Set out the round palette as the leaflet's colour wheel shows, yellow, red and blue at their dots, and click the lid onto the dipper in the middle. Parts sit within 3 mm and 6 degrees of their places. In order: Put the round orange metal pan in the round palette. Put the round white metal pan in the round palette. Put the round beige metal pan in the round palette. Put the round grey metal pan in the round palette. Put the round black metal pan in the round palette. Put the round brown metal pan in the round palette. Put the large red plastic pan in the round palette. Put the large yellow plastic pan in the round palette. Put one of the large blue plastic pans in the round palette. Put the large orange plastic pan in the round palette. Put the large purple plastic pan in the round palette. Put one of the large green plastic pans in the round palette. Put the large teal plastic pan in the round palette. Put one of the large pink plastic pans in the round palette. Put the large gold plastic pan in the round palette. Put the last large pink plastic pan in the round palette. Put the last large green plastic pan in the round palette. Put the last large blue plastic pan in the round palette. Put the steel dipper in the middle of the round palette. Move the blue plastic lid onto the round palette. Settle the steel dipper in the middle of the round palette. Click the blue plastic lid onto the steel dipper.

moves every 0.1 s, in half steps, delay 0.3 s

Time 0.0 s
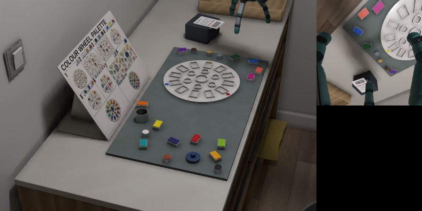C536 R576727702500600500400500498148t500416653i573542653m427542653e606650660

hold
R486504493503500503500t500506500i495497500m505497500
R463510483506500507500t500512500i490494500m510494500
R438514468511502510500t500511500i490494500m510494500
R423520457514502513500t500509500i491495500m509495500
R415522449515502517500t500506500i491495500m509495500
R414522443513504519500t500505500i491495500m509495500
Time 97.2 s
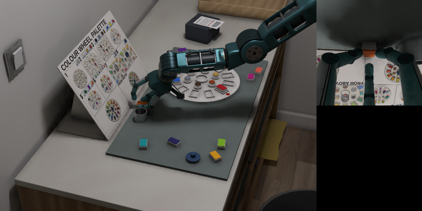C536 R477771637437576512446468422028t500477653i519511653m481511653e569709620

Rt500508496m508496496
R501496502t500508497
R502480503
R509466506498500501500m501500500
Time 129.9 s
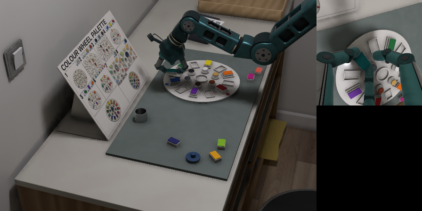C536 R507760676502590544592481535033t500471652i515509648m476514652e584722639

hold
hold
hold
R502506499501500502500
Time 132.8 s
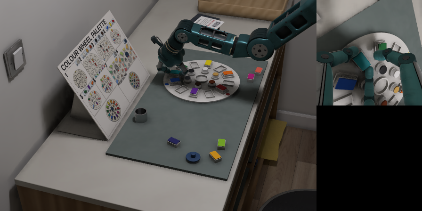C536 R511769687517585551596474512037t500468652i516509648m474515651e581719641

R570478493494498502500i505503502
R588486491493498500500i503502501
R595490491492498498500
R597494489494496499500
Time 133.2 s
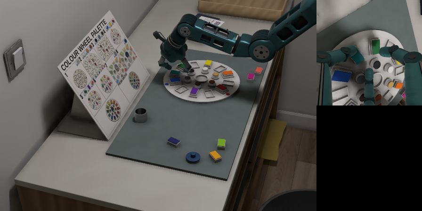C536 R515763686516586549596475513053t500464652i528516651m469518652e584722640

R597496489494496499500
R597498489494496499500
R597500489494496499500
R597504489496498501500
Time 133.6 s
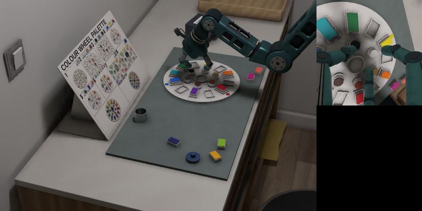C536 R535761684514588545596476517055t500464652i530518652m468518653e600732638

R597506489496500501500
R594508489
R590510490497502499500
R575510490497502502500
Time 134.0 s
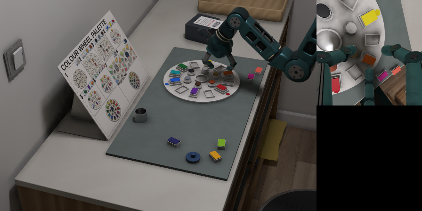C536 R555761682511590542595478521055t500464652i531518652m468518653e616738634

R558508492498502501500
R531506496
R509504499499502498500
hold
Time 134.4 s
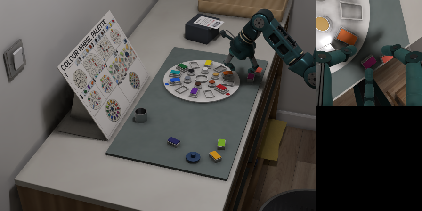C536 R575763679510591540596480521055t500464652i531518652m468518653e631741627

hold
R504504502t500503500i498499500m503499500
R508508502t500505500i496498500m504497500
R511512502
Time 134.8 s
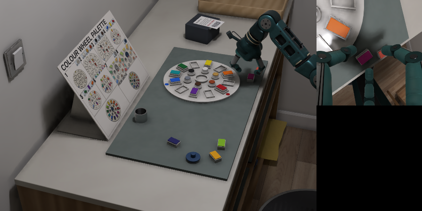C536 R579763679511591539596480520055t500464652i531518652m468518653e634741625

R511514502t500504500i496498500m504498500
R511518502t500503499i496498499m505497499
R508522502t500502500i499499500m502499500
R504522499t500502499i497499499m503498499
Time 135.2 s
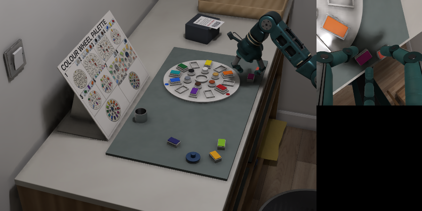C536 R580765679511591539596480520048t500468652i528516652m472516652e636741624

R502518499t500505499i494496498m506496498
R500514500t500500501i500500501m499500501
R498510501m498501501
R500506500t500497501
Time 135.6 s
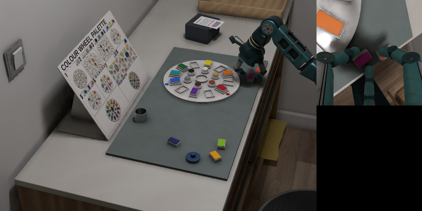C536 R582769679511591539596480520041t500471652i525515652m475514652e638741622

hold
R500500500
hold
Rt500503500i497498500m503499500
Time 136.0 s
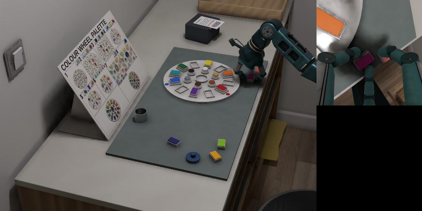C536 R582772679511591539596480520040t500471653i524514652m476514652e639741621

Rt500509500i495497500m504497500
R502500499t500510500
Rt500505500i495497500m504497500
R500500500t500503500i495497500m504497500
R498500501t500501500i499499500m501500500
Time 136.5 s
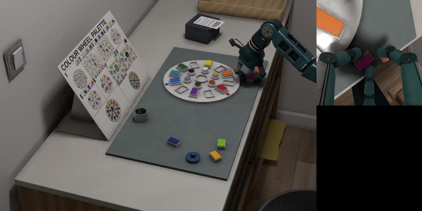C536 R582772679511591539596480520034t500476653i522513653m478513653e639741621

Rt500505498i496498498m504498498
Rt500508497i493496496m508495496
Rt500509496i490494495m511493495
Ri493496496
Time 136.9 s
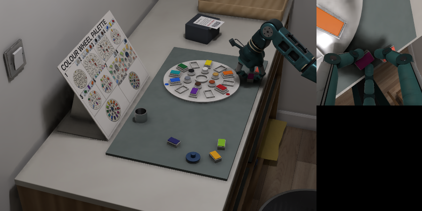C536 R582772679511591539596480520027t500479653i518510653m480512653e639741621

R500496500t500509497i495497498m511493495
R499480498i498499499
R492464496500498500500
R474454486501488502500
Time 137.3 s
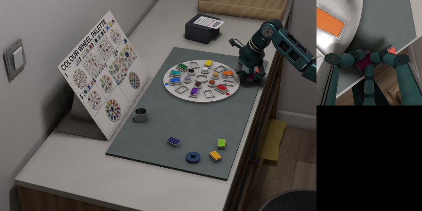C536 R582772679511591539596480520018t500481652i509505648m481511652e639741621

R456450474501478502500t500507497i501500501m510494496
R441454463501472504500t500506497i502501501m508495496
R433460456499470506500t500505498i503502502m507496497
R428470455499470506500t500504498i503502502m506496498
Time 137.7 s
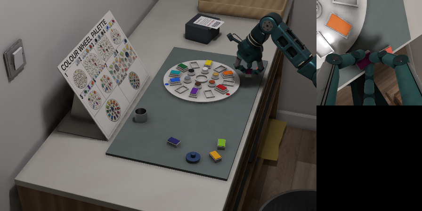C536 R578764677508591540595481526016t500482652i508505648m481511652e636741623

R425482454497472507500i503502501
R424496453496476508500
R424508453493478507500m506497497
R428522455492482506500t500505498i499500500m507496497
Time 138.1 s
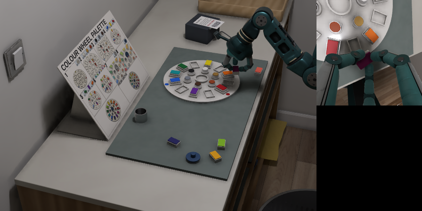C536 R563756668495591541587484546019t500482652i511506650m481511652e629741628

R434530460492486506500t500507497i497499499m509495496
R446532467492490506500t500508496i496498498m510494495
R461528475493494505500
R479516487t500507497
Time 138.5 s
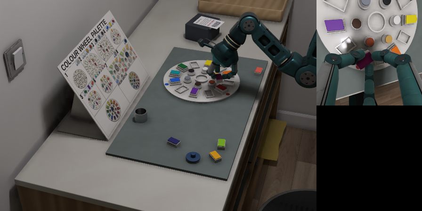C536 R546759657486593535580490559020t500481652i512507650m481511652e621740629

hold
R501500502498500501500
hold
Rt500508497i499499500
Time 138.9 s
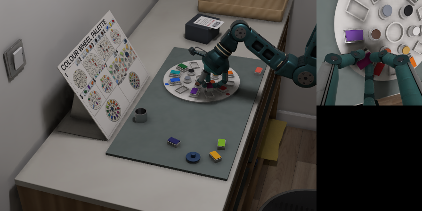C536 R539764653483593531578494562017t500482652i509505648m481511652e619739629

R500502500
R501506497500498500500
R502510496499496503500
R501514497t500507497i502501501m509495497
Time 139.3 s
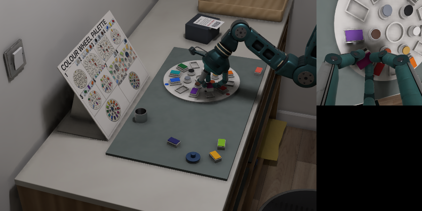C536 R539764653482594531578494562016t500482652i508505648m481511652e619739629

R500516500t500506497m507496497
R500514500t500505497i503502501
R501512502t500505498i503502501m506496497
R502508503
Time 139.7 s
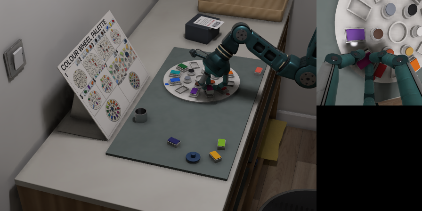C536 R539766652481593530577495564017t500482652i508505648m481511652e621740629

R503504505502500499500t500507497i498499499m509494496
R501502502505500494500t500508496i497498498m510494495
R499504498511500488500t500508497i498499499m509495496
R498506497514500485500i498499500m509494496
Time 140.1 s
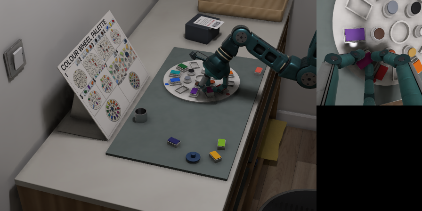C536 R539768653481593530577495564019t500481652i511506649m481511652e622740628

R497506495513500487500t500509497i499499500
R499504498506500491500t500509496
R500502500502500496500t500507497i501501501m507496497
Ri502501501
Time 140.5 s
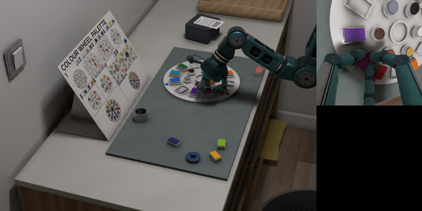C536 R539769653488592538576484563017t500481652i509505648m482511652e619739628

Rt500506497m506496497
Rt500505498m504497498
Rt500502500i499500500m502499500
R503504501t500499500m499500500
Rt500499500i500500499m499501500
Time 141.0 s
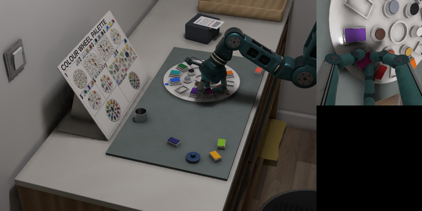C536 R539769652491591540575481563018t500481652i510506649m481511652e617739628

R500502500t500498500i502501500m498501500
R500500500t500498500i503502500m497502500
R502496499t500494499i508505501m494504500
R500480493t500490500i512507503m490506501
R498466479500498500500t500493500i512507503m493504501
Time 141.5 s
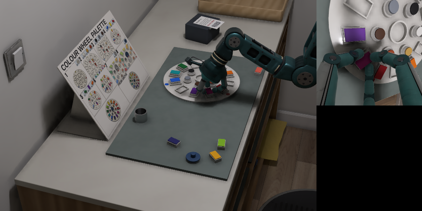C536 R539769653491591540576481563020t500479653i510506648m481511652e617739628

R497472449497492499500m498501500
R494488420496488498500i505503501m502499500
R494498402496488498500i503502501
R493498398496486498500
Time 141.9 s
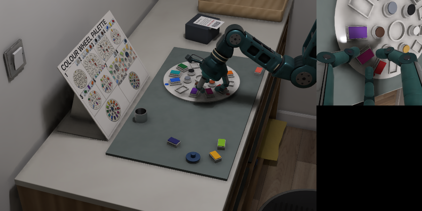C536 R539765649490591539575481564041t500470653i521512651m472516652e616739628

R494498395494486499500
R492498396494486499500
R493500398494486499500
R495500397494488499500
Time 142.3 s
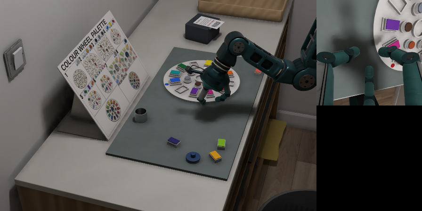C536 R538764631488593536568481571042t500470653i525514652m474515652e615739623

R495500397493490497500
R495498397495490496500
R493498398496490498500
R493498398494492499500
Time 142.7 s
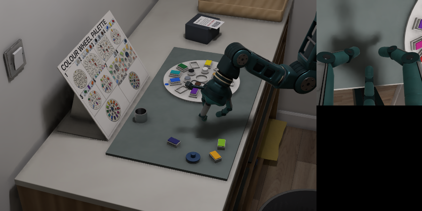C536 R536764605486594531560483578043t500470653i525515652m475515652e612738618

R493500398493494497500
R494498402493494497500
R496498416
R498498436497498499500
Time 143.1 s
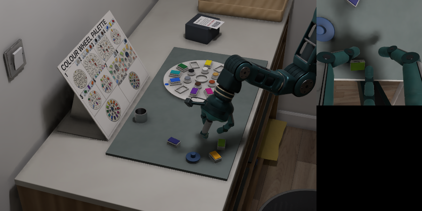C536 R535764582486595527555484582043t500470653i525515652m475515652e607735609

R498500465497498499500
hold
R501500502
hold
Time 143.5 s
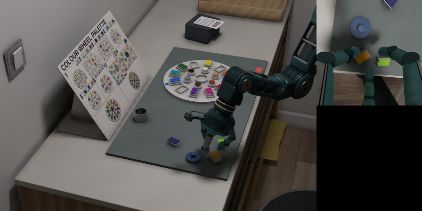C536 R534763565486596525553485584043t500470653i525515652m475515652e602731601

hold
hold
R503510505500504500500
R507522510500506500500
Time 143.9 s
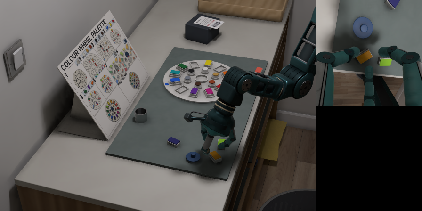C536 R534763565486596524552486584043t500470653i525515652m475515652e602731600

R510526510500506500500
R508524509500506500500
R505522504
R501520502498502501500
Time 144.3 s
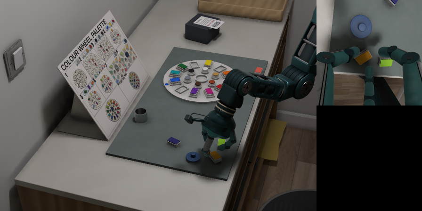C536 R535766566487596525555486583042t500470653i525515652m475515652e603731601

R500516500
R500510500500500500500
R500504500
R500502500
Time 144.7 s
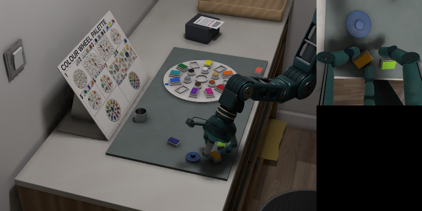C536 R536771567488596524557487581042t500470653i525515652m475515652e605733603

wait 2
R501500502t500503500i498499500m502499500
Rt500509500i493496500m507496500
Rt500502500i498499500m501499500
Rt500505498i494496498m506496498
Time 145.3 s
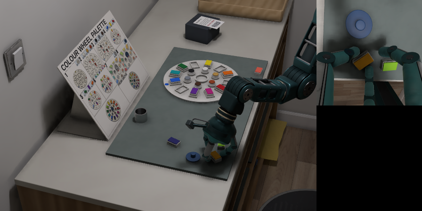C536 R536772567488596525557486581042t500470653i525515652m475515652e606733603

Rt500504500i497498500m503498500
hold
Ri498499501m502499501
Rt500501499i499499499m502499499
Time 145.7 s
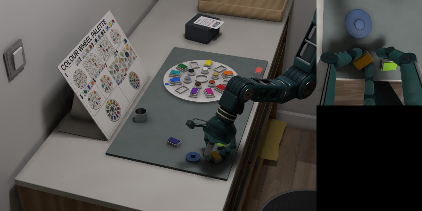C536 R536772567488596525557487581033t500475652i521512652m478512652e606733603

R498500501t500504497i495497497m506497497
R498496501t500507496i492495495m510494495
R501478504500502500500t500508496i492495496
R502460513500504500500m510494496
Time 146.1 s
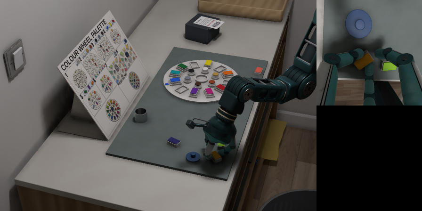C536 R536772567488596525557487581026t500478653i518510652m481511652e606733603

R505454543501510502500t500507498
R509456574501516502500
R514460592501520502500
R516462598501524502500
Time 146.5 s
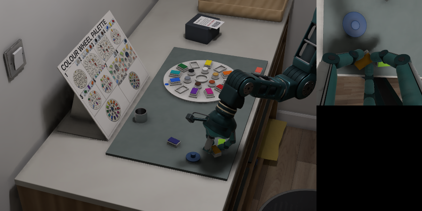C536 R536766570488596525558487580018t500480651i509505648m482510652e605733603

R514468599501526502500
R516472598501528502500
R516476601502530503500
R514478602504530502500
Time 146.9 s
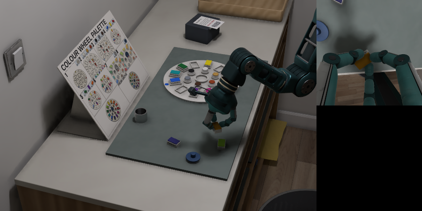C536 R539758590490596527571488570018t500479652i509505647m482510652e608735610

R514482602503532501500
R517486602501534502500
R517490602502534503500
R515494604504536502500
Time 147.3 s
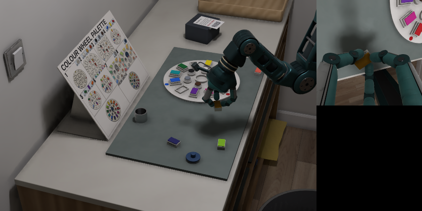C536 R543752612494596529585489552018t500479652i509505647m482510652e610737617

R515498604504536502500
R515502604504536502500
R515508604504536502500
R514512602504536502500
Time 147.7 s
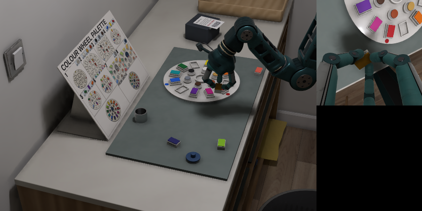C536 R546751635501595530596491528018t500479652i509505647m482510652e612738623

R516514601504534502500
R516516601506532501500
R516522601506530501500
R513526600506530501500
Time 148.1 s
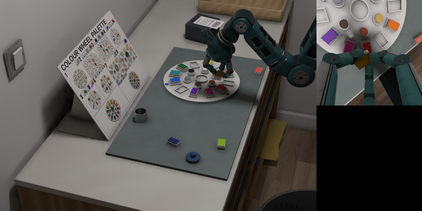C536 R550753657507595531600492501018t500479652i509505647m482510652e613738628

R513530597506528501500
R514532592506524501500
R511530577506520501500
R508526558504514499500
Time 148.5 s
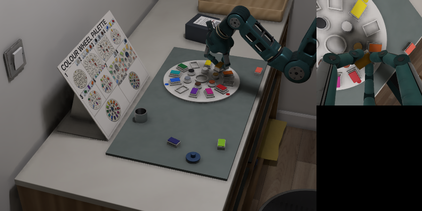C536 R553757677513594531598493480018t500479652i509505647m482510652e613738634

R504516531504506499500
R501504509503502501500
hold
hold
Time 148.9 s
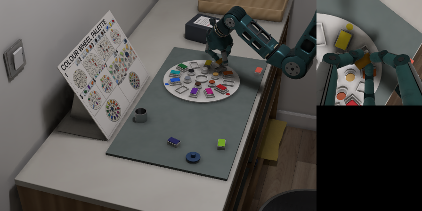C536 R556764694519593531593493464018t500479652i509505647m482510652e612737638

R500500500
hold
R500504500
R500508500
R502512499501502502500
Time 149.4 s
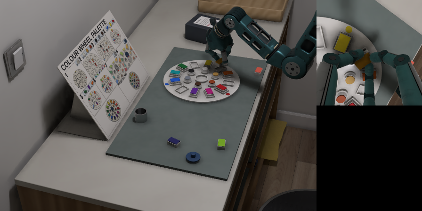C536 R556764695519593532593494464018t500479652i509505647m482510652e613737638

R500514500
R500514500
R500512500
R501510497
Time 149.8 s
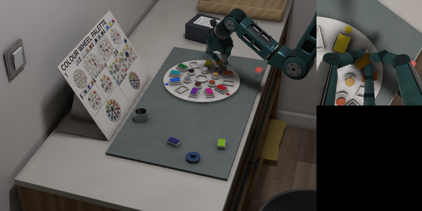C536 R556766695518593532593494463018t500479652i509505647m482510652e613737638

R498506494
R498502494496500498500
R500502500489500498500
R499506506482500498500
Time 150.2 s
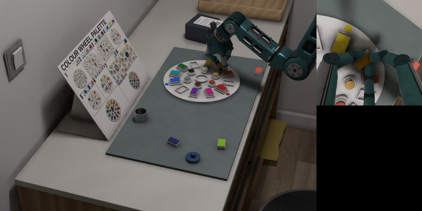C536 R556768695518593532593495463018t500479652i509505647m482510652e614737637

R499508506479500497500
R499504506484500499500
R499502503m508494495
Rm508494495
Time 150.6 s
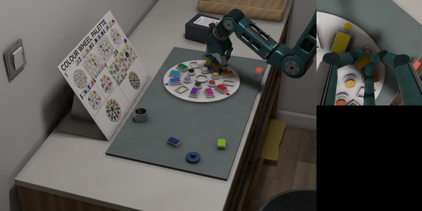C536 R556770695520595523593489464018t500479652i509505647m483510652e612736639

R500500500500500500500m508494496
R500500500t500508496m508494496
Rt500504498m504497498
R500502500t500500501m501500500
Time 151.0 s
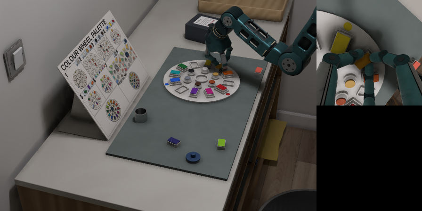C536 R556770695520596518593487464018t500479652i509505647m483510651e611735642

Rt500499500i501501500m499500500
Rt500499500i502501500m498501500
R499500498t500498499i503502500m497501500
R499498498t500498499i503502500m497502500
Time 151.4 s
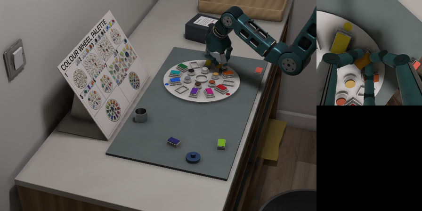C536 R556770695520596518593487464019t500477653i509505647m483510651e611735642

R500490500t500495500i508505503m494504501
R500478500t500496500i510506504
R500466500i510506504m497502501
R500454500
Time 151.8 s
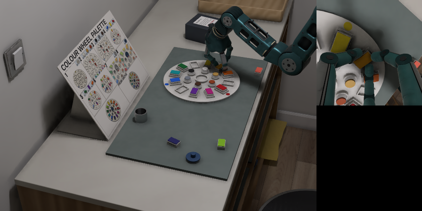C536 R556770695520596518593487464023t500476652i511507647m481511651e611735642

R500452500
R500456500i502501501
R500470500
R500486500
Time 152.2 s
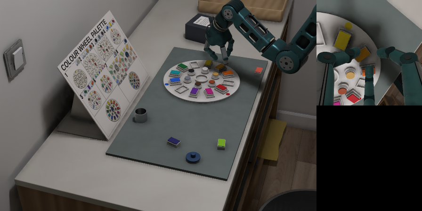C536 R556761695520596518593488465038t500472652i522513651m476514652e609734643

hold
hold
hold
R500496500
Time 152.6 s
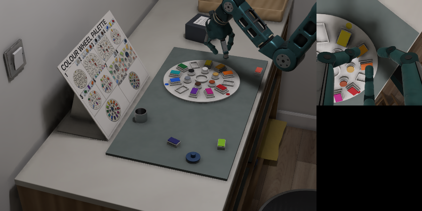C536 R556756695520596518593487465039t500472652i523513652m476514652e606733645

R500484500e500482500
R500466500e500464500
R500454500e498456501
R500450500e497456502
R500452500e497456502
